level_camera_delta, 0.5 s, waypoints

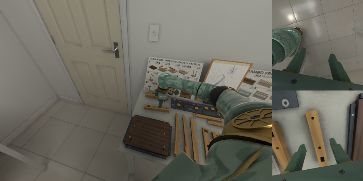R 170 588 519, 0 100 0, -16 0 -99, 56. L -501 395 -68, 1 100 -1, -71 1 70, 54. Base. Head -35 42. Camera 665, 0 67 74, 100 0 0

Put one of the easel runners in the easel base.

R510562499501502500490 L500500500 E500500
